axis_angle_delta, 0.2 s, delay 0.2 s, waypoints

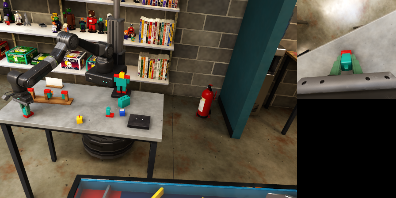R 787 -132 34, 0 0 -100, -12 -99 0, 23. Base. Camera 1576 818 852, -81 -22 -54, -31 95 8

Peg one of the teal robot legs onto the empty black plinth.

position: -1.0 3.0 3.0; rotation: -0.31 -0.95 0.00 0.1; gripper: 0.0
base: 0.0 -0.1 0.0
